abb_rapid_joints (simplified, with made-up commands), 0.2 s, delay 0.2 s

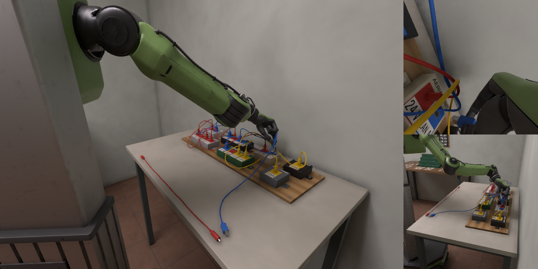R joints 5 52 73 -80 32, 348 -678 919, -55 -38 -74, 60 -80 -4, 2, tips 16 36 124, 16 60 126, 6 45 62, -10 37 59. Torso joints 785. Base. Camera -440 -342 1258, 93 -1 -36, -3 -100 -2
MoveAbsJ [4.9,52.3,72.8,-80.5,31.8], v10, fine, tool0;
g_MoveTo 2.0;
Set_thumb [16.0,35.7,123.5];
Set_index [15.8,60.0,125.5];
Set_middle [6.4,45.4,62.4];
Set_ring [-9.7,37.3,58.8];
Set_torso [785.4];
Set_base [0.0,0.0,0.0];

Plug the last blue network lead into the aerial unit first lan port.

MoveAbsJ [7.9,50.0,66.6,-77.2,28.7], v150, fine, tool0;
g_MoveTo 0.0;
Set_thumb [19.4,68.4,106.7];
Set_index [22.7,26.4,106.7];
Set_ring [-9.7,37.3,58.9];
Set_base [0.1,0.0,0.0];
